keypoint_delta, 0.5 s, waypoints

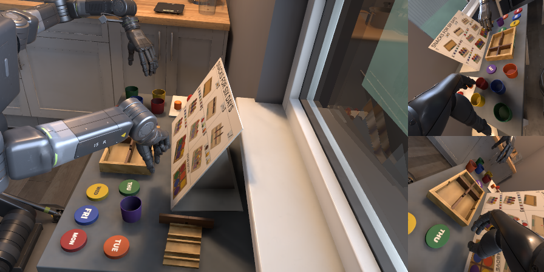R -92 568 678, 19 98 -5, 0 5 100, 23, tips 16 28 125, 24 66 125, 6 66 125, -10 40 66, -21 39 60. L -209 500 1161, 0 100 0, -68 0 73, 96, tips 15 12 123, 21 -106 124, 4 -106 125, -13 -107 122, -28 -104 102. Base. Camera 641, 5 56 82, 100 -8 0

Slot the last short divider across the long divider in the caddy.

R583499345488504503492501512t500500500i500500500m500500500r500500500l500500500 L500500499500499501500499501 B500500500
